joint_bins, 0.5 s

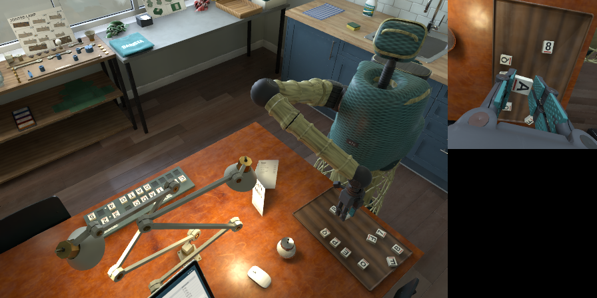R joints 117 12 69 118 -73 -64 29, 515 152 157, 0 1 -100, -93 36 0, 35. Torso joints 572. Base. Camera 1390 313 1301, -50 -50 -71, -68 73 -3

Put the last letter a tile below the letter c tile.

147 179 121 145 140 114 128 49 129 128 128 128
